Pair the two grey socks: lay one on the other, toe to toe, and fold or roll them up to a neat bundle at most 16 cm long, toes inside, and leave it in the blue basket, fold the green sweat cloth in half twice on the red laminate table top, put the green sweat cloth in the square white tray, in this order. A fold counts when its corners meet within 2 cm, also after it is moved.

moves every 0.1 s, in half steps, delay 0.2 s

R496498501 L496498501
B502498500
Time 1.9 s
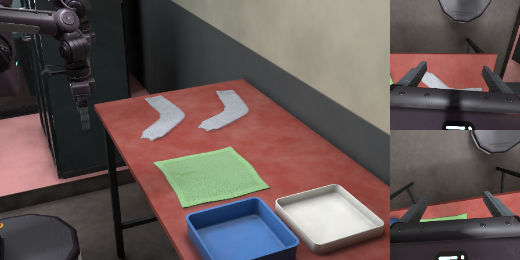C527 R412668592500600500469500595110e342581569 L395662688500600500469500595110e334563735

L498500502 B508493501
B517486503
B526480504
B533474505
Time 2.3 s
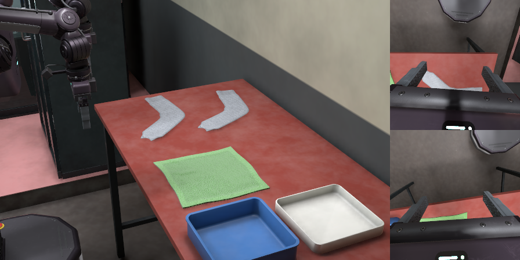C527 R414667591500600500468500595110e344581568 L397662687500600500469500595110e336563735

B539469506
B544465508
B548462508
R496498502 B551459508
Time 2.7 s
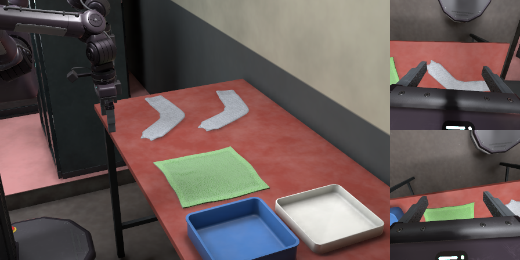C527 R438668586500600500466500594110e369581561 L419662681500600500467500594110e357563727

R498498502 B552459508
L498498500 B551459508
B549461508
B547463508
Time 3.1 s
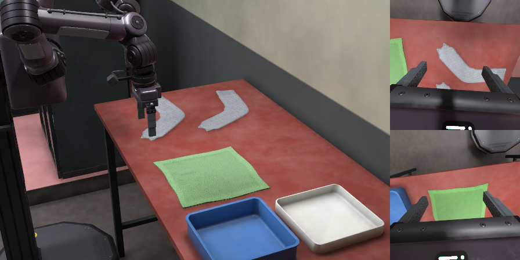C527 R464668580500600500464500593110e391581555 L443662675500600500465500594110e377563721

B543467507
B536471506
B529476504
B522482503
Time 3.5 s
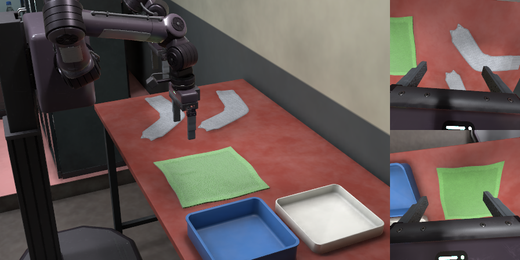C527 R490668575499600500462500593110e418581548 L467662670499600500463500593110e400563714

B514489502
B506495501
hold
hold
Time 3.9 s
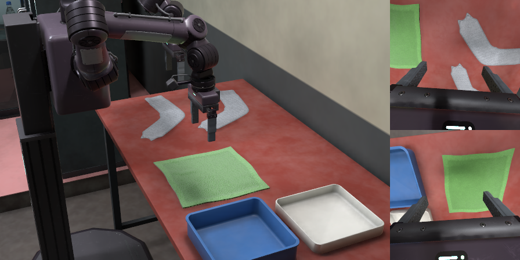C527 R502668573499600500462500592110e432581544 L477662667499600500462500592110e412563710

hold
hold
hold
hold
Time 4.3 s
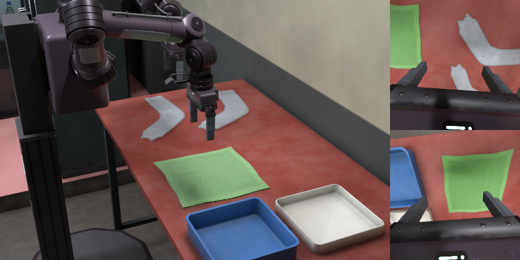C527 R501668573500600500462500592110e433581544 L476662667500600500462500592110e412563710

hold
hold
R496494500 L496494502
R498482500e506484502 L498484500e504486498
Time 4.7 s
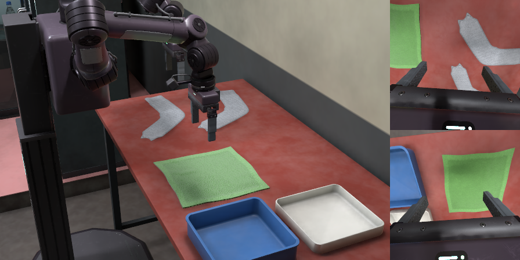C527 R501668573500600500462500592110e433581544 L477662667500600500462500592110e412563710

R498466502e506466500 L498466500e506468498
R498454502e504456500 L498454500e504458498
R496450502e502456502 L496452502e502458496
R496454500e504458502 L496456502e502460496
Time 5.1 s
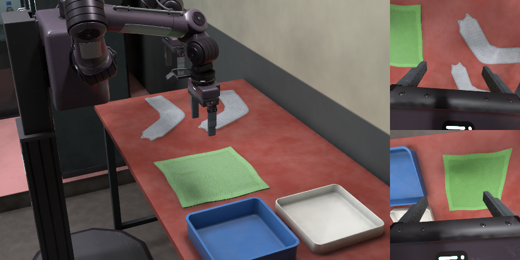C527 R501661573500600500462500592110e433575545 L477655667500600500462500592110e412557710

R498466500e508462498 L496466502e508462498
R498484500
hold
L498500500
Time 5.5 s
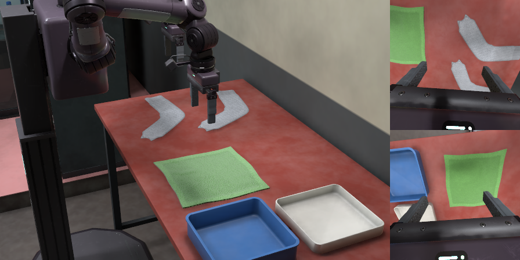C527 R501654573500600500462500592110e433567544 L477648667500600500462500592110e413549710

hold
hold
E501500
E515502
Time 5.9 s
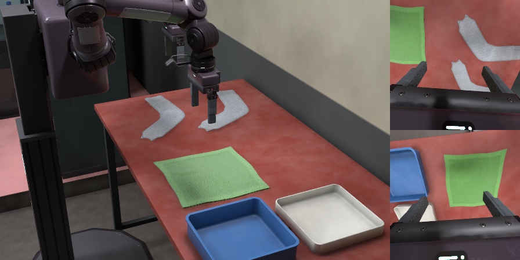C527 R501654573500600500462500592110e433567544 L477649667500600500462500592110e413550710

E536506
E554509
E553509
hold
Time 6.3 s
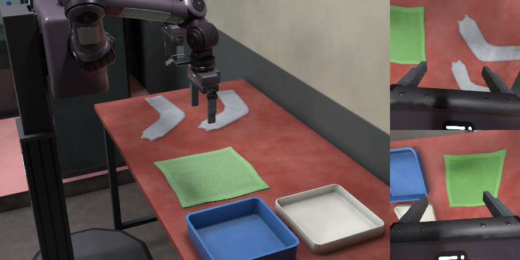C527 R501654573500600500462500592110e433567544 L477649667500600500462500592110e413550710

hold
hold
hold
L498498502
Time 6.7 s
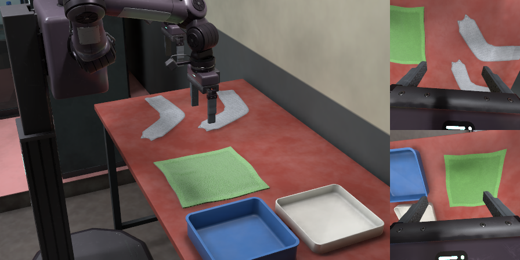C527 R501654573500600500462500592110e433567544 L477649667500600500462500592110e413550710

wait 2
R498498502500500500490 L509514526500478502490
R498498502500500500480 L525530551497454506480
L537542566495442507500
R497498504500500500470 L539546574493436507470
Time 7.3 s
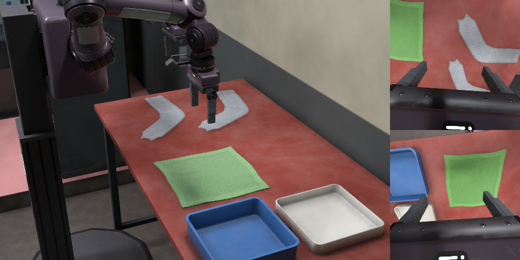C527 R501654573500600500462500592110e433567544 L479651671498600500451499587110e414550711

L539548576493432505500
R496498501500500500478 L539546574493430503477e540548560
R496498499 L540546572493432503500e541564577
R496498499500500500490 L539548574491432502490e536574584
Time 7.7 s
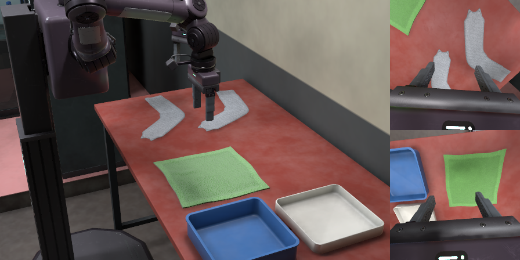C527 R501654573499600500462499592070e433567544 L490662688495600492412500548070e425561725

L541548577492432501500e526578580
R498498502500500500490 L541546577492432501490e516574568
L539546576492432499500
R496498499498500500490 L539548574492432497490
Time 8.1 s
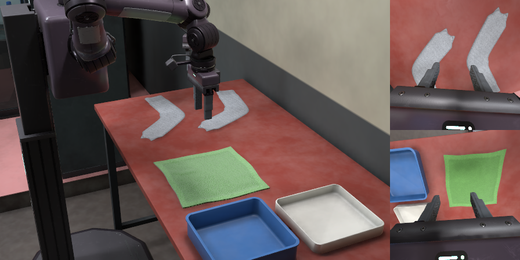C527 R501654573499600500462499592050e433567544 L499673705500599484400500498050e430577742

L540546572491432496500
L541546575491432494500
L541546577493432493500
L541548575493430493500
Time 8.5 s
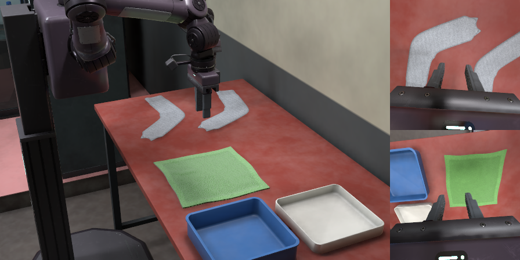C527 R501654573499600500462500592040e433567544 L507683719510597480411499453040e430586750

L541548575495430493500
L541546575496432491497
L541546575496432489497
L541546575498432489500
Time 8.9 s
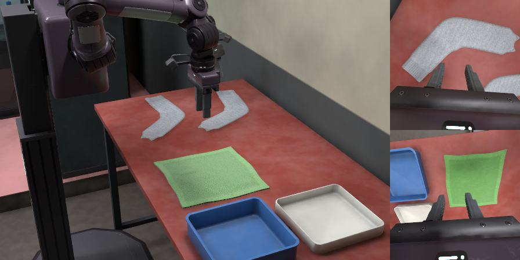C527 R501654573499600500462500592040e433567544 L518695738526596486453500412040e430600757

L541546575499432492500
L540544570500434490500
L536538561502442490500
L528530548501454492500
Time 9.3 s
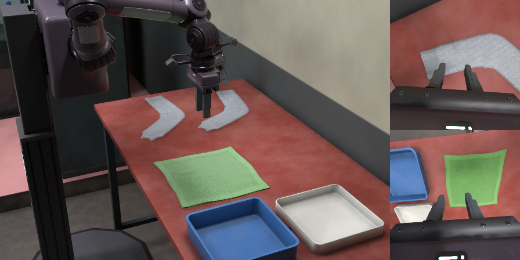C527 R501654573499600500462500592040e433567544 L527704752535594499497500400037e432609757

L514516525501474496500
hold
L498496500
hold
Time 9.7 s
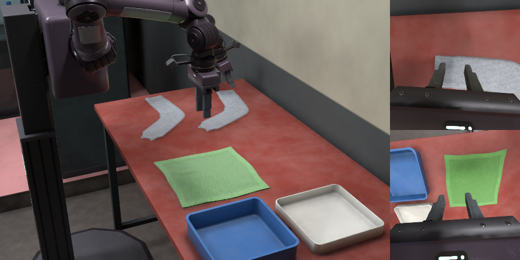C527 R501654573499600500462500592040e433567544 L532710761537592509525500403037e436617754

hold
hold
R496498501
R493496503 L496496501
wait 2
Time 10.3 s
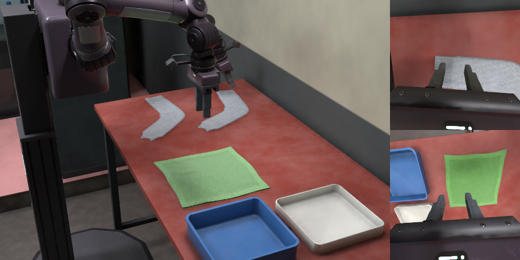C527 R501654573499600500462500592040e432567544 L532710761537592509524500403037e436616754

hold
hold
hold
R498500502502500498500
R499502506506498499500
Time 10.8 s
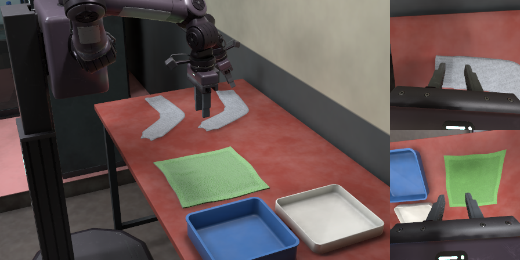C527 R501654573499600500462500592040e432567544 L532710761538592509524500403037e436616754

R502504509508496499500 L496498499
R504504511511494498500e509522483
R507506518515492497500e509532475
R508508522519490497500e511536474
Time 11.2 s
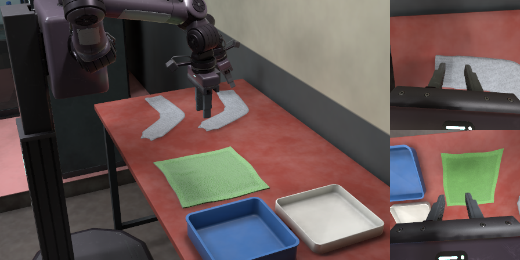C527 R502655574500600504460496591040e432568543 L532710761538592509524500403037e436616754

R511510526521486496500e515540474
R512510533523484496500e517546473
R515510541527482495500e520556471
R516510548530480493500e523562472
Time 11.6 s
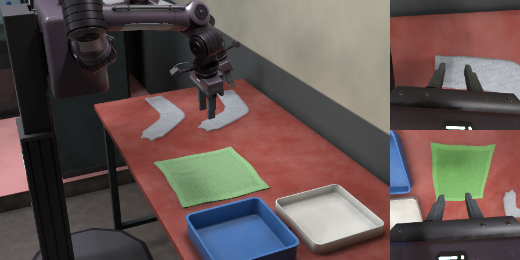C527 R505657579501598519451484586040e433576537 L532709761538592509524500403037e436616754

R518510556530478491500e529568475
R519508564530476489500e536572480
R521504573532472490500e544576484
R520500581535470488500e550578493
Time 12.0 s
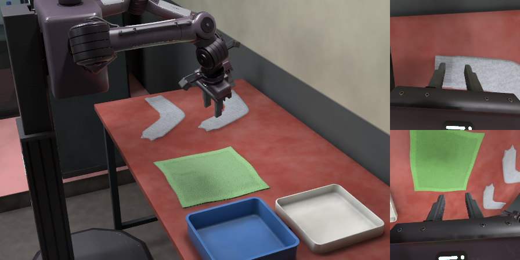C527 R509660591501591541437469572040e437589531 L532710761538592509524500403037e436616754

R518496591535468486500e555582500
R516490601534464482500e561578509
R513488606532462481500e569574521
R508490611531462483500e573572532
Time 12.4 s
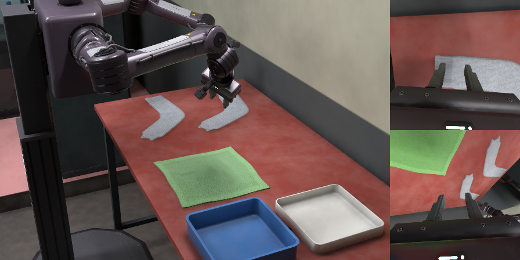C527 R514660609497578563420461545040e447606529 L532710761538592509524500403037e436616754

R503494616527464485500e578564543
R496500619523464486500e584552554
R489512618518466489500e582542562
R481528616512468492500e578536571
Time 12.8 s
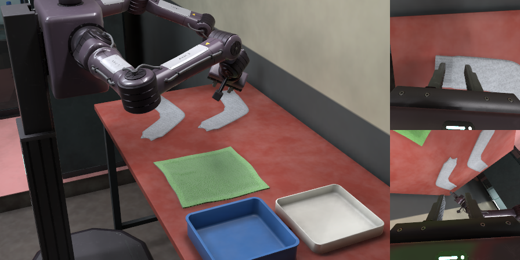C527 R517658634486563576407465511040e462620535 L532710761538592509524500403037e436616754

R473542613503470494500e579528581
R466554608495470493500e573516589
R461562601491470492500e566508593
R457566592487470492500e559500598
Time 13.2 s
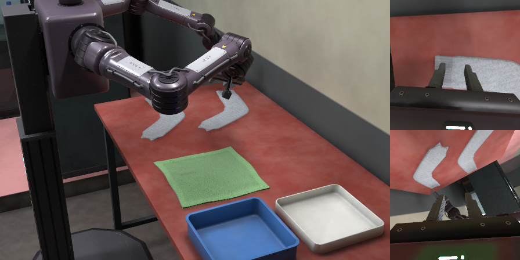C527 R512668662468560573406471483040e483629555 L532710761537592509524500403037e436616754

R457568582484472487500e553488599
R459568570481472482500e546480602
R464566554479472480500e537478600
R472562544478472478500e526476600
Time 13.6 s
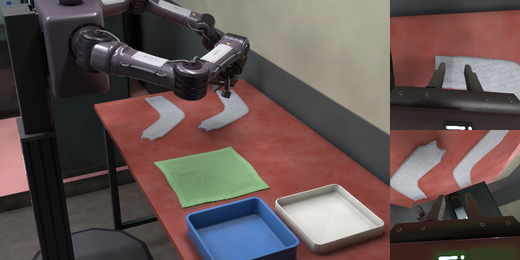C527 R504681679459570559409475467040e492628570 L532710761538592509524500403037e436616754

R482558533478472476500e520468599
R490552523478474474500e514464592
R499546514479476472500e507466585
R509540508479478472500e501466582
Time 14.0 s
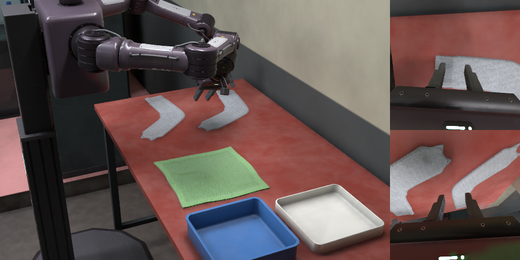C527 R499695688461584537415483451040e498622591 L532710761538592509524500403037e436616754

R516532503481478472500e492466578
R522524502483480472500e492468568
R527518499485482473500e489472559
R529512497486486475500e486476556
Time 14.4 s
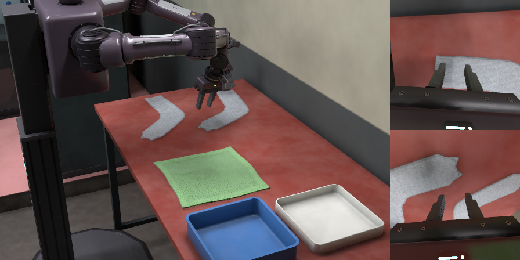C527 R502703690476595517422491438040e498614607 L532710761538592509524500403037e436616754

R527506497487488479500e484476552
R525502496489488482500
R523498496491490484500
R517498495492494486500
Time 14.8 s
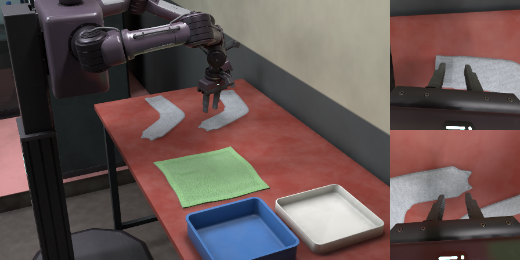C527 R509706690493600504429498430040e495607620 L532710761538592509524500403037e435616754

R511498496496496491500
R505498497497498495500
hold
hold
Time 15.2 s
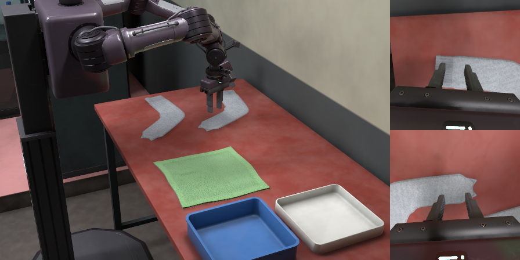C527 R512706690500600500431500427040e494606624 L532710761538592509524500403037e435616754

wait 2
R499500496
R499500494
hold
R499498496
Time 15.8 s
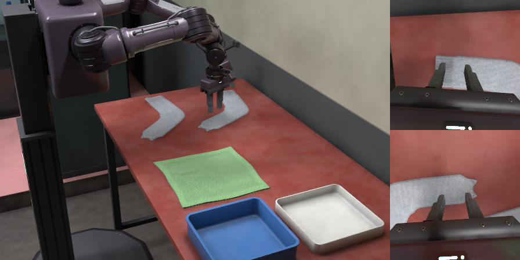C527 R512706689500600499431499427040e494606624 L532710761538592509524500403037e435616754

hold
hold
R490524500 L488516498
R483552503502498498500 L480536496
R481564503e496536520 L478546496
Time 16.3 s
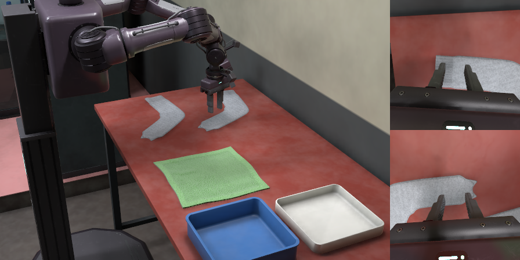C527 R512706689500600499431499427040e494605623 L532710761538592509524500403037e435616754

R484558501 L482544497500500498500e500522498
R488546500 L486534497
R494532501500500500486 L492522497500500500488
R502516502 L499510492
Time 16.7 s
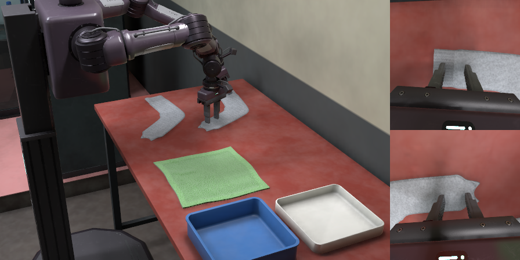C527 R509720690500600500432500427040e494613627 L528720761538592509524500403037e434620756

R505508505500500500490 L501510486500500500490
R509508508500500500490 L501510484500500502490
R510508510500500500490 L501510482500500502490
R510508510500500500490 L502510480500500502490
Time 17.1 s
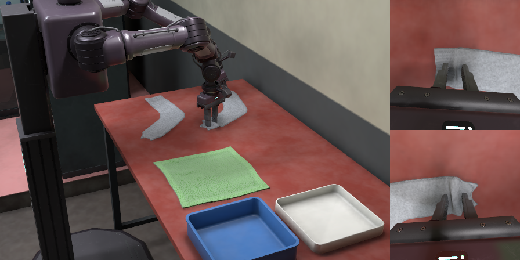C527 R509722691501600500432501427026e493614628 L528721760539592510525500403025e435621755

R509508508502500500490 L500510480500500502490
R506508503502500500490 L498510489500500502492
R500508498500500500492 L498510491498502502492
R500508498500500500492 L497510495500502502491
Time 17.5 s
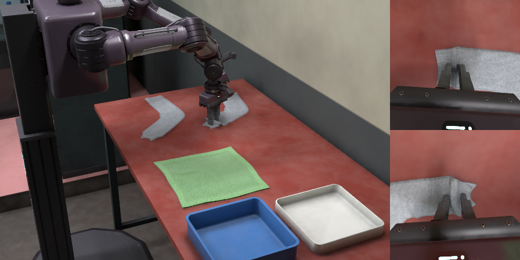C527 R511722694501600501432501427016e492615631 L529721757539592510525500403017e436621754

R498508498500500500491 L497510495500500502491
R499508496500500500495 L497510495500500502495
hold
hold
